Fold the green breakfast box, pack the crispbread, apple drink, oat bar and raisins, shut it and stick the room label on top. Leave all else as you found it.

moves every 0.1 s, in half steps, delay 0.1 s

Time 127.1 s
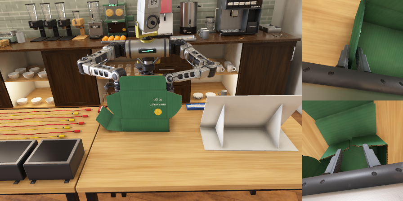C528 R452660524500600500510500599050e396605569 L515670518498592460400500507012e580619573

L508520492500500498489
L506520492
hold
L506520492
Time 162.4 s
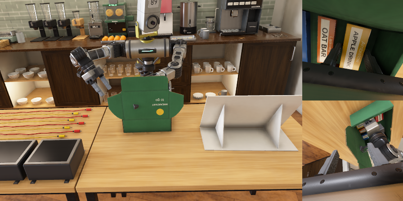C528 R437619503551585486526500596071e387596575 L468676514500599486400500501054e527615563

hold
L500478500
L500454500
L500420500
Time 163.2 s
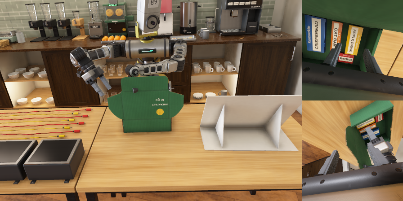C528 R437619503551585486526500596071e387596575 L471648513497599485400498508054e533601560

L554392489498532508516
L558396489498534510500
L560398489498536510500
L570408487494540510500
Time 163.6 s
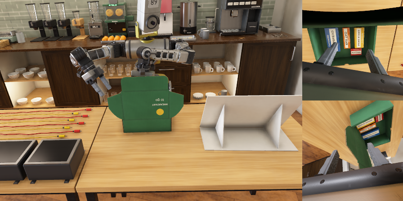C528 R437619503551585486526500596071e387596575 L482627512488598485405493529070e543594560

L580422484492546512500
L590436482488552514500
L596448480486556514500e580496520
L600464480484558514500e576502522
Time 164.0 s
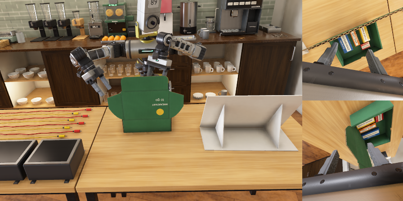C528 R437619503551585486526500596071e387596575 L502610508471595485426488566070e563589563

L600484482482556514500e570516521
L596520482480554514500e571538528
L592550482478550514500e567550527
L580558486480544512500e555550527
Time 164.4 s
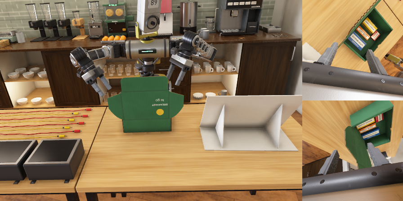C528 R437619503551585486526500596071e387596575 L521611504457589486455493589070e575593567

L564550489484536510500e539538525
L536528493490520506500
L512508496
hold
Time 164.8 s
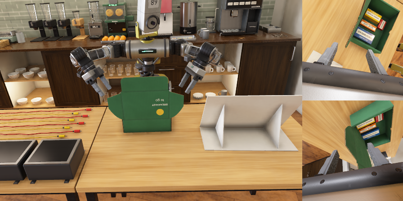C528 R437619503551585486526500596071e387596575 L532619502449585487475500597070e584601572

L500500500
R502502500 L500502500
R508512498 L494512500
R516526496 L484526498
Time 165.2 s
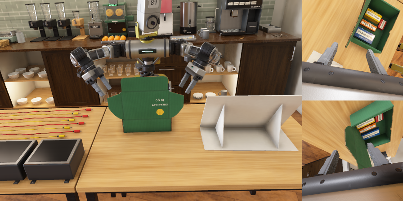C528 R437619503551585486527500596071e387596575 L532619502449585486475500597070e584601572

R528546493 L472546493
R536560489 L464560491
R538562491 L464560491
R532550493500500500460 L470550493500500500460
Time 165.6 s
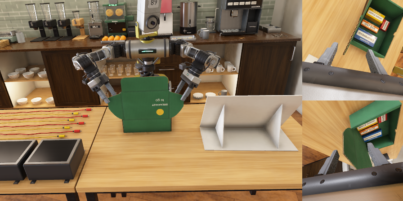C528 R444630501551585486526500596071e388600574 L526630501449585487475500597070e582606571

R518526496500500500460 L484528498500500500460
R504508498500500500460 L494508498500500500460
R498500500498502500465 L500500500500500500470
hold
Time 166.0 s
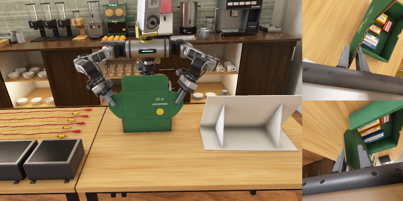C528 R447635501551585486527500596012e390603573 L523635500449585487475500597004e580609570

hold
R498500500500504502500 L502500500500496500500
R502500506500522500500 L500502506500478500500
R504502512500544500500 L496504512500456500500
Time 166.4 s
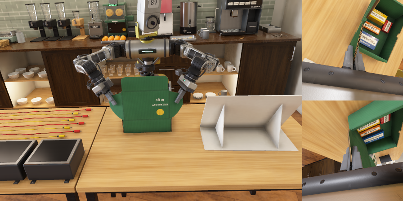C528 R447635501551585484529500596003e390603573 L523635500449585485472500596002e580609570

R508502516500564502500 L492504518500436500500
R512502518502576502500 L488504520502422500500e532496523
R518502518502584502500 L484504520502416500500e510502508
R520504516504586500500e512492490 L480504516502416500500e486512492
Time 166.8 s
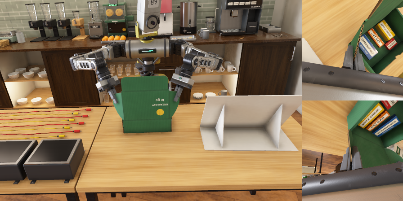C528 R450635505538584461571501570003e382602579 L521635504462585462430501571002e588610575

R524502513504588500500e535502471 L478504512502414500500e482510488
R526502509504590500500 L474504509504410500500
R526502505504588500500 L472504505504412500500e427486454
R524502501504580500500 L474504501502420500500e421482456
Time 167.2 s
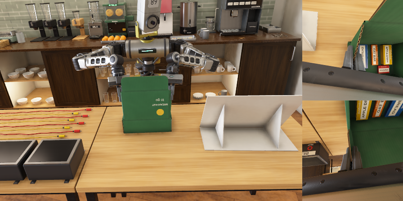C528 R455635507502584446600500504003e392601571 L515635507497584446400500505002e577610569

R518504498504562500500 L480504500502438500500e435488469
R512504498502540500500 L486504498502460498500e452498481
R500502500502502500500 L498504500502500498500e494502498
R486502502504456500500 L512504502502546500500e550504521
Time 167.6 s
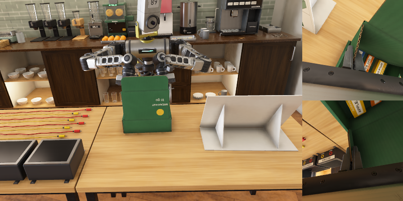C528 R458635507485584448596500473003e402599566 L512635506514584448403500474002e568608564

R476500501504424500500 L522502500502576500500e577516538
R472500497502412500500 L526502499502588500500
R474500495502418500500 L524502495502584500500
R478500494502430500528 L520502492500570500528
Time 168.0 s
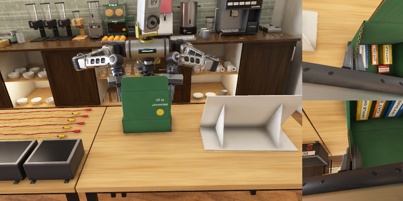C528 R453635507519585450594500535003e385602576 L517635506480585451407500537002e584611573

R482494496500450500500 L516496496500550500500
R486484502500472500512 L514488502500530500528
R488474510500488500500 L514474510500514500500
R486462516500496500506 L516462516500504498506
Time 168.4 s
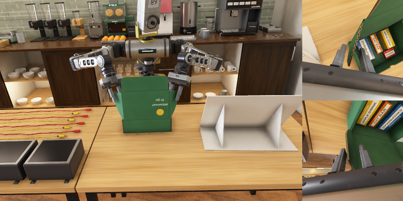C528 R450633507531585457582500557032e382602579 L520633506468585457419500559032e587611575

R479448524500492498500 L522448522500506500500
R471434527498486496500 L527434525500514506500
R470446511496466488500 L530444511498534514500
R474474485495440476500 L526472487493560524500
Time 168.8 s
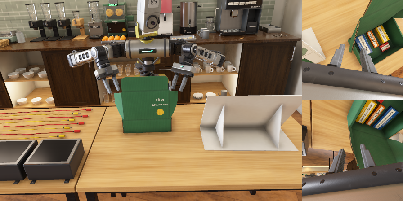C528 R444620512540583460573498568038e377599584 L526620511459583461428497570038e593607579

R479506466491426466500 L519508466489574534500
R487532462483424462500 L513532460485576540500
R493546466479430462500 L507544464481570540500
R497548470479442466500 L503548470479558536500
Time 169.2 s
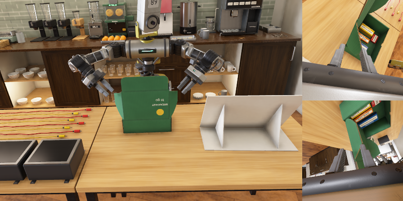C528 R441623505572567481532492595038e379606582 L529623504427567483470492595038e590613578

R499548476481452470500 L503548476481548530500
R500534486486468480500 L502534486488530520500
L500514494494512508500
R498500500
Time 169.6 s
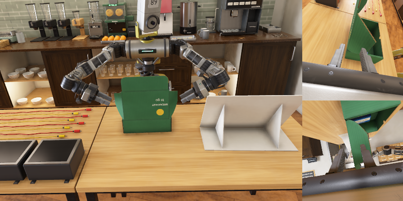C528 R441632501587550499501500600038e392613573 L529632500413550501501500600038e578617571

R498500500500500500500
hold
hold
hold
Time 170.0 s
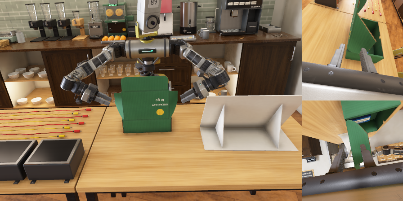C528 R441632501587550499501500600038e392613573 L530632500414550501501500600038e578617571

hold
R502500496
R508500494 L498500498500498502500
R520500494 L484500498
R532500497 L470500499
